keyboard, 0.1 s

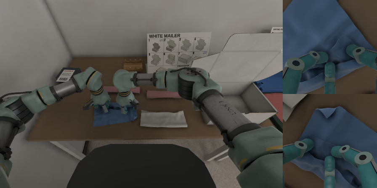R -83 606 388, -1 100 0, -97 -1 -23, 25, tips 0 -39 146, 10 6 147, -10 6 146. L -209 605 396, 3 100 0, -100 3 4, 26, tips 0 39 147, 10 -6 147, -11 -6 146. Base. Head 0 50. Camera 625, 0 77 64, 100 0 0

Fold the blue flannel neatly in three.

R> d1 r6 q1 L> a1 r6 s1 e1
